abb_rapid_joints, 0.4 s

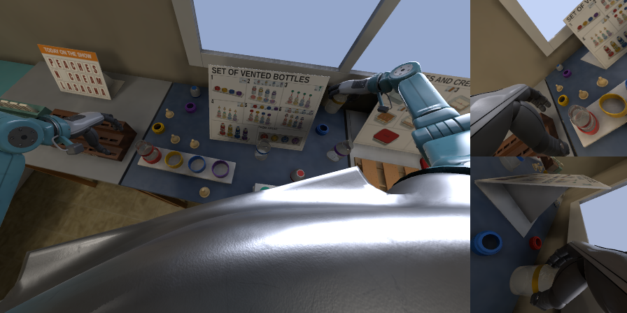R joints 29 54 -12 48 94 -57 -102, 492 -585 115, 32 -25 -91, 61 79 0, 51, tips 15 10 125, 21 76 125, 4 77 125. L joints 17 50 -15 117 48 -73 12, 450 298 204, 0 0 -100, -94 34 0, 74, tips 15 -2 124, 21 -91 126, 4 -92 125. Torso joints 410. Base. Camera 96 -15 644, 41 -10 -91, -25 -97 0
T_ROB_R: MoveAbsJ [28.7,54.3,-12.2,48.2,93.9,-57.1,-102.2], vmax, fine, tool0;
T_ROB_R: g_MoveTo 51.2;
T_ROB_R: Set_thumb [15.3,10.2,124.6];
T_ROB_R: Set_index [20.8,76.3,125.4];
T_ROB_R: Set_middle [4.0,76.5,125.2];
T_ROB_L: MoveAbsJ [17.3,50.5,-14.7,117.3,48.4,-72.5,11.8], vmax, fine, tool0;
T_ROB_L: g_MoveTo 73.9;
T_ROB_L: Set_thumb [14.9,-2.2,124.4];
T_ROB_L: Set_index [21.3,-90.8,125.6];
T_ROB_L: Set_middle [3.8,-91.6,125.4];
Set_torso [409.9];
Set_base [0.0,0.0,0.0];

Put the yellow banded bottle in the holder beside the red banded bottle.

T_ROB_R: MoveAbsJ [30.5,65.8,-12.7,62.5,96.7,-64.7,-89.4], vmax, fine, tool0;
T_ROB_R: g_MoveTo 36.4;
T_ROB_R: Set_thumb [16.2,27.4,123.2];
T_ROB_R: Set_index [20.3,64.3,123.4];
T_ROB_R: Set_middle [4.2,70.7,123.9];
T_ROB_L: MoveAbsJ [17.2,50.4,-14.8,117.2,48.4,-72.5,11.7], vmax, fine, tool0;
T_ROB_L: g_MoveTo 74.0;
T_ROB_L: Set_thumb [14.8,-2.4,124.5];
T_ROB_L: Set_index [21.3,-91.0,125.6];
T_ROB_L: Set_middle [3.9,-91.8,125.5];
